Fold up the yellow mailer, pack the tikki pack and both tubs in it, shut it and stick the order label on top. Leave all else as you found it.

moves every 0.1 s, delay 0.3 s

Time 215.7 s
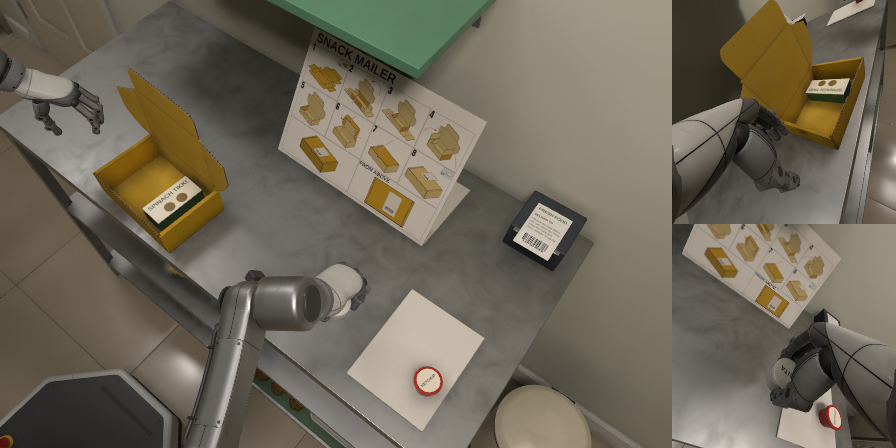C558 R498728353501600499568500573038t514522634i525575635m506577636r489570631e449683251 L363722450500600500402500481063t512489634i525409636m506409635r489409631e252685432

R445499529t500512498
R445499529t500512498
R445499529t500512498
R445499530t500512498i500493499e486519539
R446499530t500512498e485517541
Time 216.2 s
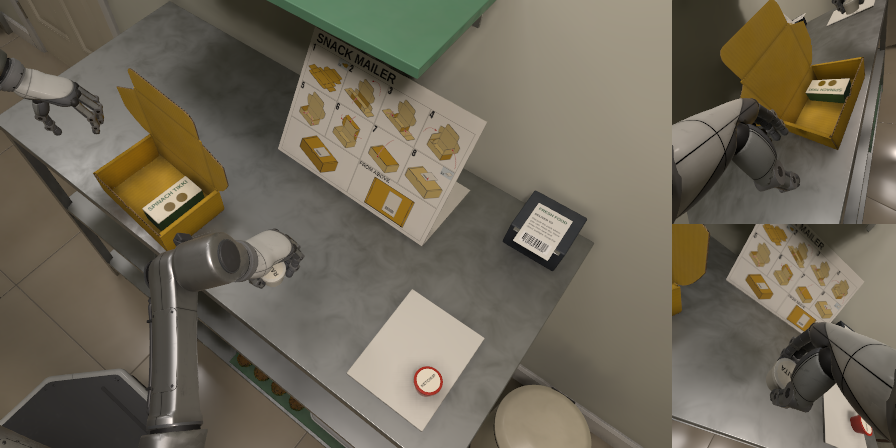C558 R469727369500600500568500573038t514522634i525575635m506577636r489570631e443696264 L363721450500600500402500481063t512489634i525409636m506409635r489409631e252684432

R447498532t500512498e482516544
R449499535t500512498e480514548
R453500539t500512498e479510551
R456500543t500512498e479507552
R457499544t500512498e478503552
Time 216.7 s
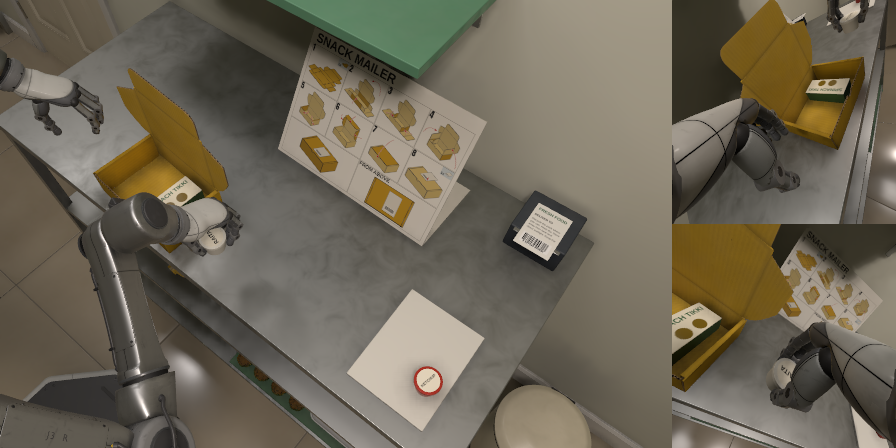C558 R440727386500600500568500573038t514522634i525575636m507577636r489570631e434707285 L363721450500600500402500481063t512489634i525409636m506409635r489409631e252684432

R457499543t500512498e476500551
R457499543t500512498e477496549
R457499543t500512498e487487549
R458499543t500512498e486484548
R460503542t500512498e477487543
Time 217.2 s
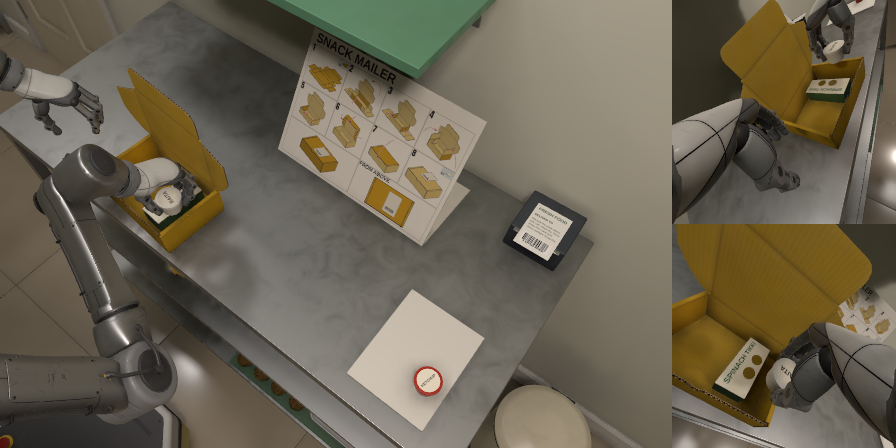C558 R416727410500600499568501573038t514522634i525575636m507577636r489570631e422710313 L363722450500600500402500481063t512489634i525409636m506409635r489409631e252684432

R461509541t500512498e471490539
R470523533t500512498e475494526
R485542518t500512498e483502507
R497549507t500512498e490506496
R503541500t500512498e495506493
